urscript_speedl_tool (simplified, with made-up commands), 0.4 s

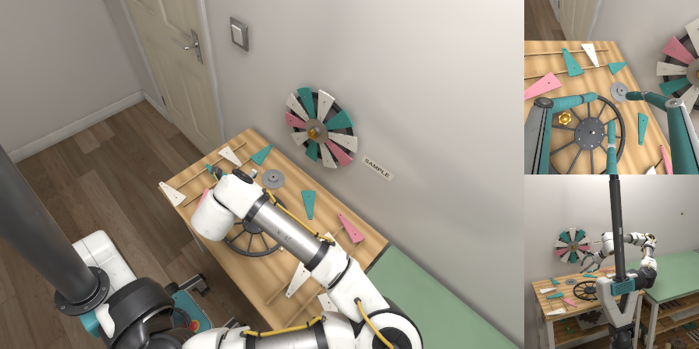R -41 690 422, 17 72 68, 99 -10 -14, 58, tips 0 -36 199, 31 17 200, -31 17 200. Camera 867, 0 83 56, 100 -1 0

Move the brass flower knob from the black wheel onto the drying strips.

speedl(in_tool([-0.013, -0.013, 0.012, -0.03, -0.04, -0.11]), a=5)
rq_move(171)
set_thumb([0.000, 0.000, 0.000])
set_index([0.000, 0.000, 0.000])
set_middle([0.000, 0.000, 0.000])
